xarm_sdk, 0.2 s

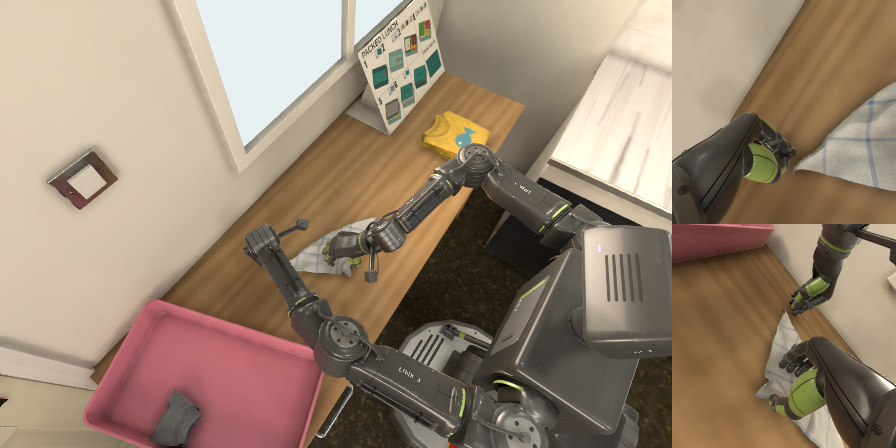R 513 50 26, 1 0 -100, 92 38 1, 42, tips 15 18 124, 21 75 125, 4 76 125, -13 76 122, -28 78 109. L 671 149 30, -25 8 -96, -87 42 26, 0, tips 12 -45 121, 24 -50 126, 3 -53 126, -12 -51 122, -28 -53 109. Base. Camera 275 387 980, 30 -39 -87, -80 -60 -1
right.set_servo_cartesian([512.7, 50.4, 26.5, 179.7, 0.0, 112.4])
right.set_gripper_position(372)
right.move_thumb(15.0, 18.3, 124.3)
right.move_index(20.8, 75.0, 125.4)
right.move_middle(3.8, 75.5, 124.8)
right.move_ring(-12.7, 75.5, 121.6)
right.move_little(-27.5, 77.6, 109.3)
left.set_servo_cartesian([671.4, 149.3, 30.3, 164.9, -1.8, -115.0])
left.set_gripper_position(0)
left.move_thumb(12.1, -45.0, 120.6)
left.move_index(24.2, -50.5, 125.8)
left.move_middle(3.2, -52.8, 126.3)
left.move_ring(-12.3, -51.0, 121.7)
left.move_little(-27.8, -53.0, 109.3)
base.move(0.0, 0.0, 0.0)

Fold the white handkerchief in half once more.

right.set_servo_cartesian([513.6, 50.9, 41.3, 179.7, 0.0, 112.4])
right.set_gripper_position(371)
right.move_thumb(15.0, 18.2, 124.2)
right.move_index(20.9, 74.9, 125.5)
right.move_middle(3.9, 75.6, 124.8)
right.move_ring(-13.5, 75.2, 122.4)
right.move_little(-27.1, 77.6, 109.1)
left.set_servo_cartesian([671.3, 149.3, 30.4, 164.8, -1.7, -115.0])
left.move_thumb(11.6, -43.2, 121.3)
left.move_index(24.8, -52.3, 126.3)
left.move_middle(3.3, -52.4, 126.1)
left.move_ring(-12.3, -51.1, 121.7)
left.move_little(-27.0, -53.3, 109.4)
base.move(-0.2, 0.2, 0.0)
